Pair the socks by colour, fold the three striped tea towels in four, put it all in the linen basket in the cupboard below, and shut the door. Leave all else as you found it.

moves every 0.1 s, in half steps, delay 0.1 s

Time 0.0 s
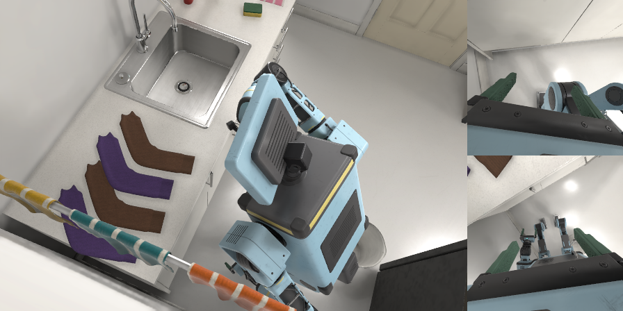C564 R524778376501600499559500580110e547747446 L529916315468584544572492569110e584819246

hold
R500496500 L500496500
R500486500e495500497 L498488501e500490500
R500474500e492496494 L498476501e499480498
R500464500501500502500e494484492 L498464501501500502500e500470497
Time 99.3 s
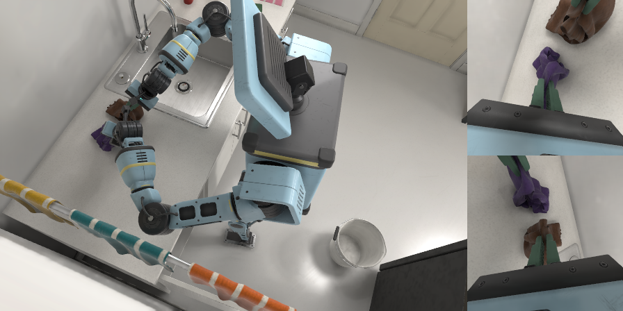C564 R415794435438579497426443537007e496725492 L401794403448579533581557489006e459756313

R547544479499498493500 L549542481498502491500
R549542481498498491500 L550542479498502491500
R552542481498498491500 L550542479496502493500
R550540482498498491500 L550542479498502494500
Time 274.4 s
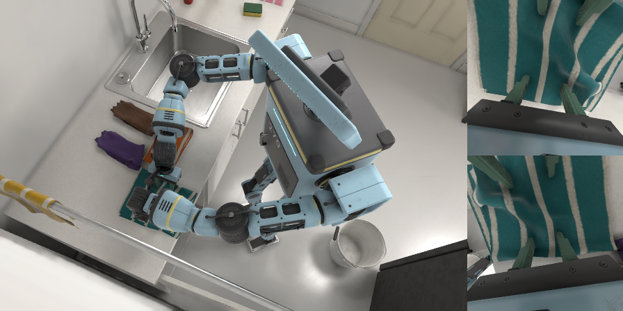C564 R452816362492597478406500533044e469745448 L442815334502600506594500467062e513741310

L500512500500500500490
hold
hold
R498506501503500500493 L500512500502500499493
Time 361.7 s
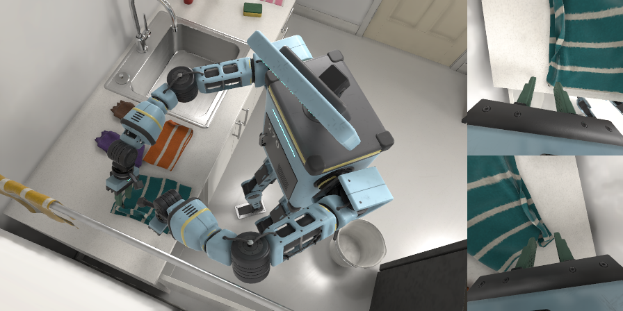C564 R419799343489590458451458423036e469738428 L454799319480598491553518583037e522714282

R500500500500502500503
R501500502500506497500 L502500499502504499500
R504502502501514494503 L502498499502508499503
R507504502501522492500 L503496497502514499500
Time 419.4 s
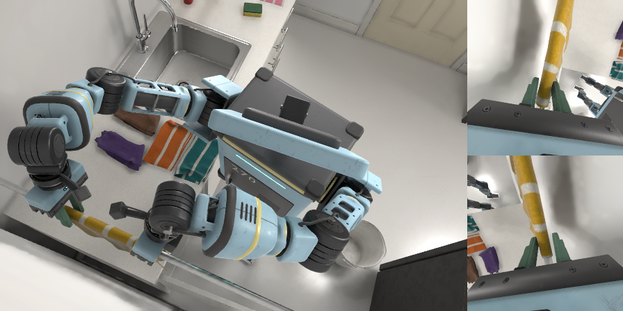C564 R420692298502595468464471411025e425683379 L462691281467593483536529589022e551669284

R500500500500500500496 L500500500500500500496
hold
R499500498500500500496 L500500500500500500496
hold
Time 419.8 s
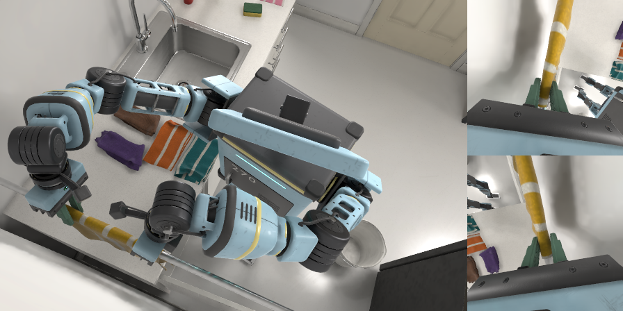C564 R420692299502595469464472411020e425683379 L462691281467593483536529589019e551669284

R499500498498500501496 L500502500500500500496
hold
R497498497500500500496
hold
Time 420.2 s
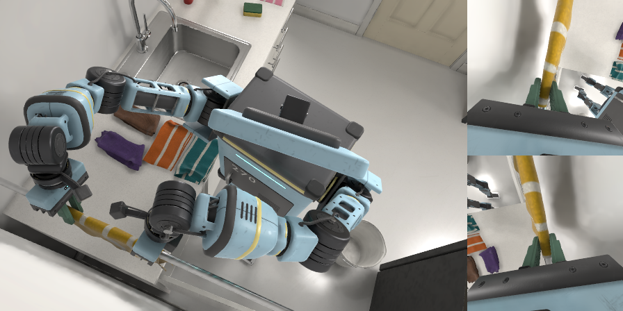C564 R420692299502595468464471411019e425683379 L462691281467593483536529589019e551669284

hold
hold
hold
hold
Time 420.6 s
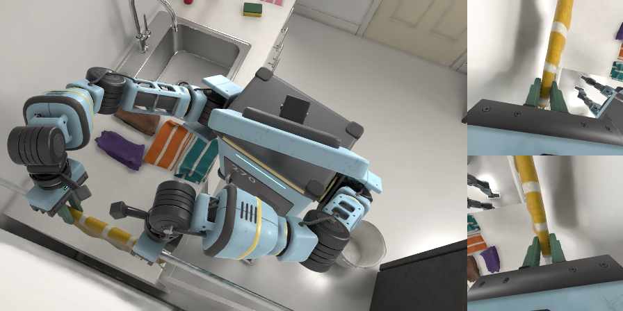C564 R420692299503595469464472411019e425683379 L462691281467593483536529589019e551669284

hold
R499496496 L500498500
R499494498 L500496500
R499492498 L501494502
R499490498 L501494502
R500490497 L501492502500500500506
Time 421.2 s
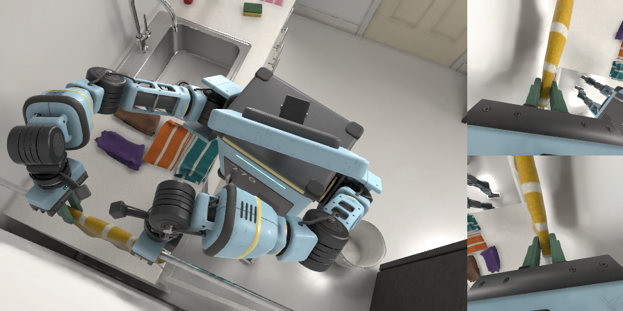C564 R420691299503595469464472411019e425683379 L462690281467593483536529589018e551669285

R500492497 L501492502
R500492497 L500494500
R502490499 L500494500
R502490499 L501492502
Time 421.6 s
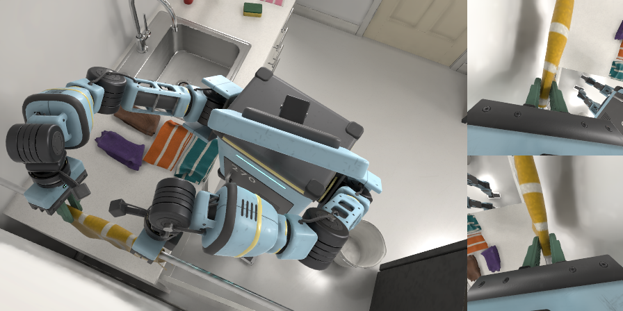C564 R420690300503595469464472411019e426682379 L462689282467593483536529588018e551669286

R500492497 L501492502
R500492497497500500506 L500494500
R500492497 L500494500
R499492498498500501506 L501494502
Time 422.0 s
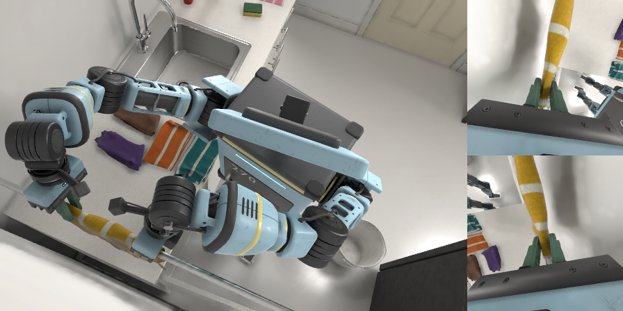C564 R420688300503595469464472411018e426682379 L462688282467593483536529589018e550669286

R500494497498500501506 L501494502
R500496497498500501506 L501492502
R499496498498500501506 L501492502
R499494498500500500506 L500496500500500500506
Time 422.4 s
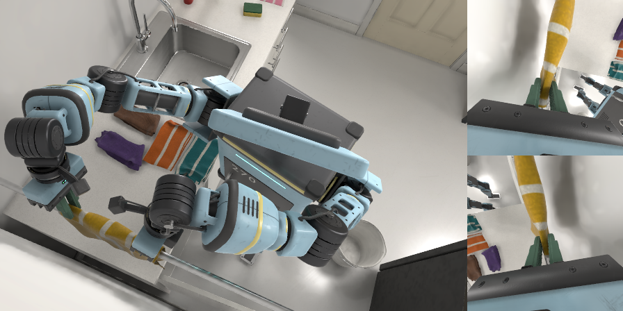C564 R420687300502595468464471411013e426681379 L463686283467593483536529589015e550668287

R502494499500500500506 L500498500500500500506
R502494499 L500494500500500500506
R501494502500500500506 L500496500500500500506
L498498501500500500506
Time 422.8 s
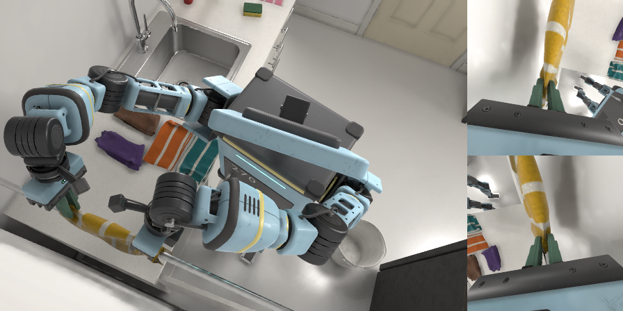C564 R420686300502595468464471411012e427680378 L463685283467593483536529589008e550668288

L500500500500500500506
L500500500500500500506
L499500498500500500506
R499500498 L499502498500500500506
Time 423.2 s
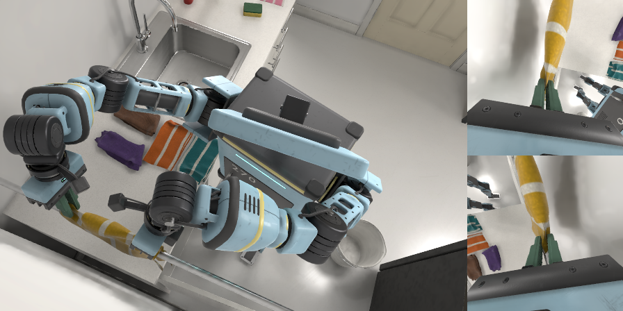C564 R421685300502595468464471411012e427680378 L463685283467593483536529589005e550668288

hold
R499500498500500500490 L500500497500500500490
hold
R499500498500500500495
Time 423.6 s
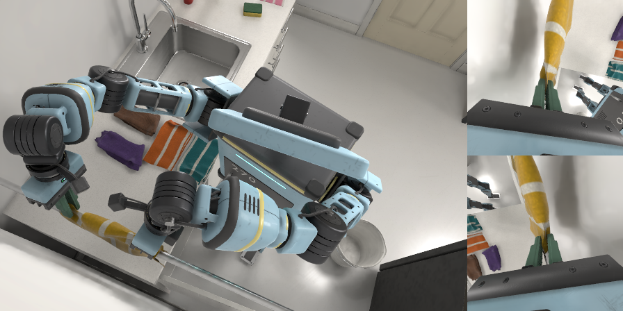C564 R421685301502595468464471411010e427680378 L463684283467593484536528589003e550668288

R499500498500500500495
R499500498500500500495
hold
hold
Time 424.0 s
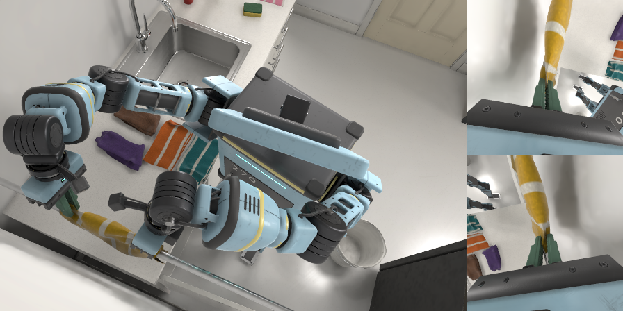C564 R421685301502595468464471411010e427680378 L463685283467593484536528589003e550668288

hold
hold
hold
hold
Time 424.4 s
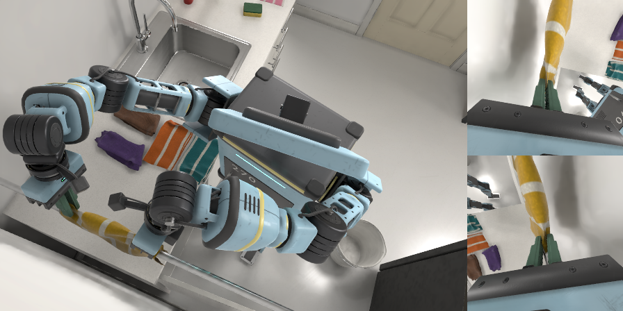C564 R421685301502595468464471411010e427680378 L463685283467593484536528589003e550668288

R499500496
hold
hold
hold
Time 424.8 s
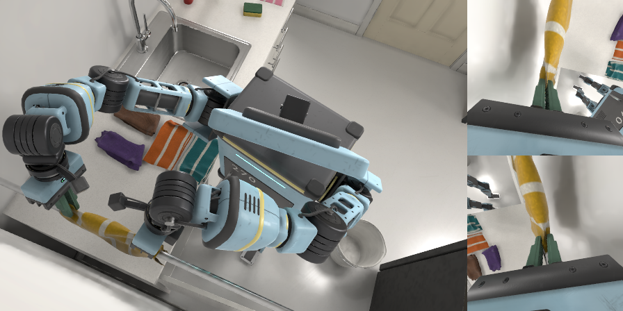C564 R420685300502595468464471411010e427680378 L463684283467593484536528589003e550668288

hold
hold
hold
hold
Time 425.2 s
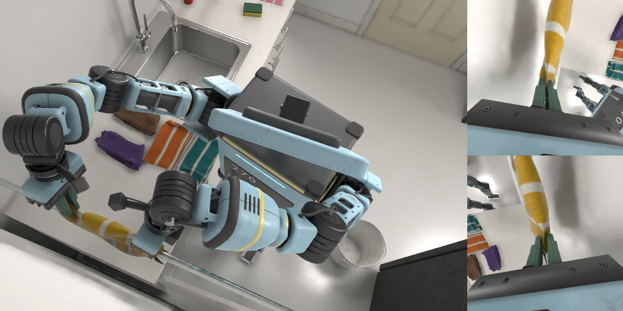C564 R421685300502595468464471411010e427680378 L463684284467593484536528589003e550668288

hold
hold
hold
R500490500494500502500 L497492497493500504500
R501478504488500505500 L500480500488500505500
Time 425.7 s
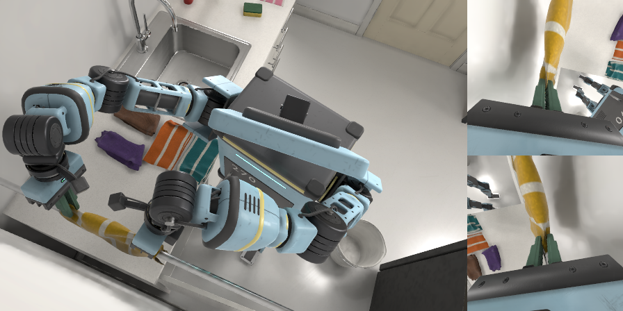C564 R420685300502594467464469412010e427680379 L463684284467593483536530588003e550668288

R502466509484500506500e500488528 L503466503482500507500e513476523
R505458509482500507500 L502460509478500508500
R507454512481500508500 L506454513479500509500
R506456513481500508500 L506454513482500507500
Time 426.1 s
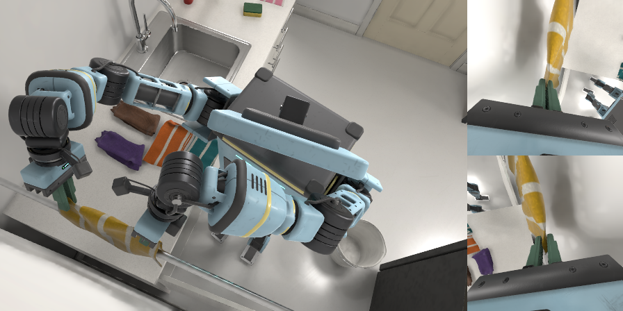C564 R421676302497589455466456417010e427678385 L463676285461587470534544583002e553663293

R505456512484498506500 L505456512485500507500
R502456512487500506500 L505456512487500506500
R505456512488500505500 L505456512488498505500
R507458512488500505500 L506458513488498505500
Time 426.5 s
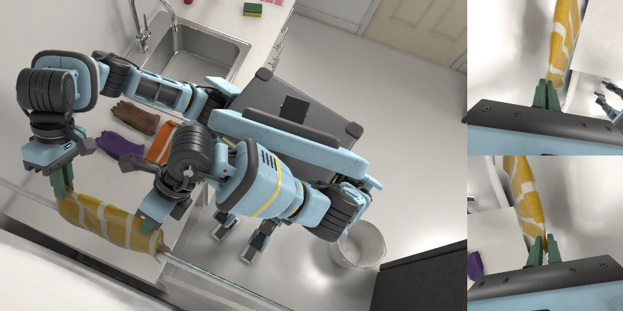C564 R422666305493583445468446422010e428676388 L465666288458582461532554578002e554660299

R506466511491500505500 L505466512490500503500
R504476507493500504500 L502476506493500504500
L498490501
R499498498
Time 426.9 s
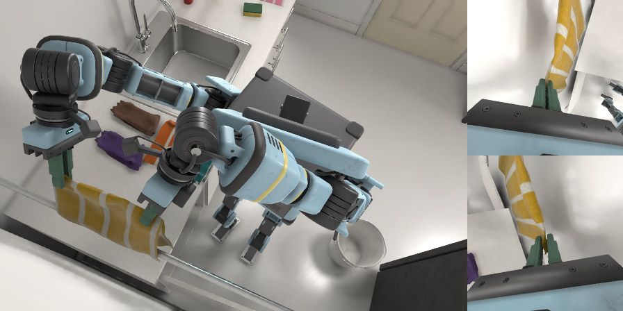C564 R423661307491580441470441425010e429675390 L465660290456578456530559575002e554658303

L500500500
hold
hold
hold
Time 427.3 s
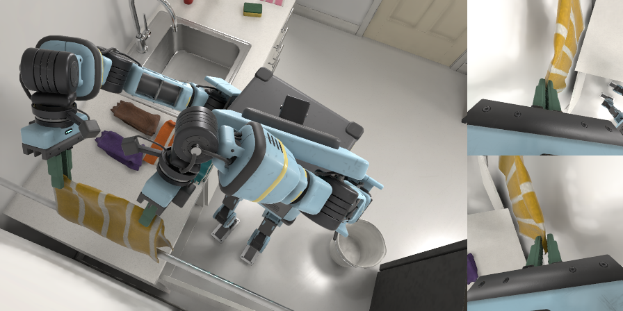C564 R423661307491580441470441425010e429675389 L465660290456578456530559575002e554658303

hold
L500500497
L500500497
hold
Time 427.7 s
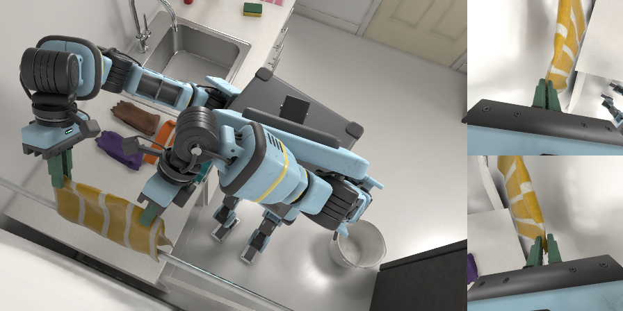C564 R423661306491580441470441425010e429675389 L465660289456579456530559575002e554658303

hold
hold
hold
B498500495
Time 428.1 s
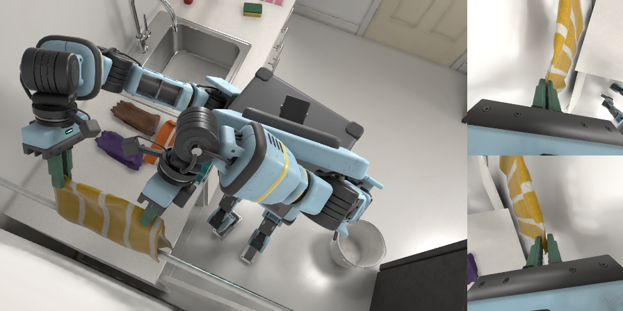C564 R423661307491580441470441425010e429675389 L465660289456579456530559575002e554658303

B494500485
B489500472
B484500459
B479501447
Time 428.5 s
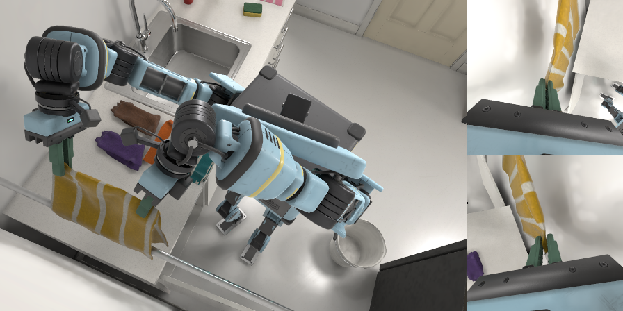C564 R421661319487580442464441428010e434675402 L462660299453579460536558573002e552658305

B475501438
B473501432
B472502428
L502500499500502500500 B471502426
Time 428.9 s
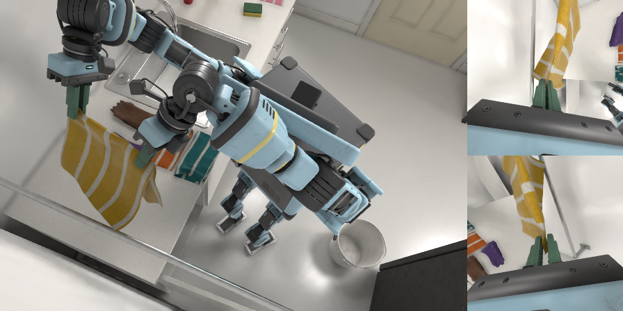C564 R423661354475580445450441437010e452675432 L459660326446579470550559564002e548658314

R502500499 L502500499 B471502427
B473502431
B476501438
B480501447
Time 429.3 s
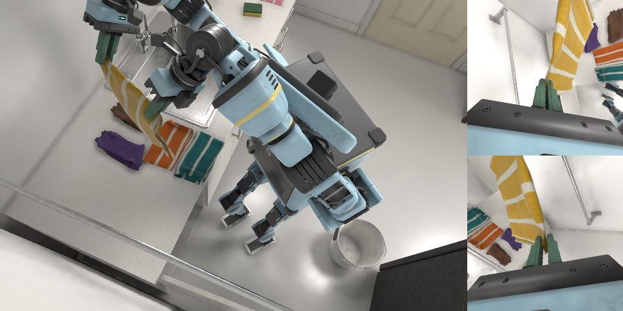C564 R433660389464580452438441449010e477675459 L462660354441578482562559551002e545658323

B484500458
B488500470
B493500483
hold
